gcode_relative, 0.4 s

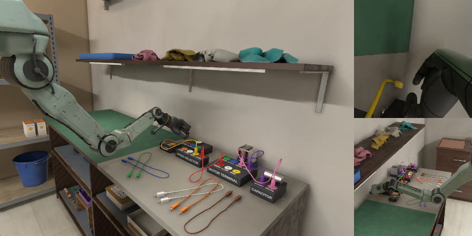R 852 50 40, 43 -68 -60, 84 54 0, 10, tips 22 36 129, 23 77 130, 8 52 90, -13 49 80. Base. Camera -25 -810 468, 65 72 -25, 75 -66 3

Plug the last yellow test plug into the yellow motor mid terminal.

G91 G1 X1.7 Y0.1 Z-16.4 A-0.8 B-0.2 C1.5 S10.2
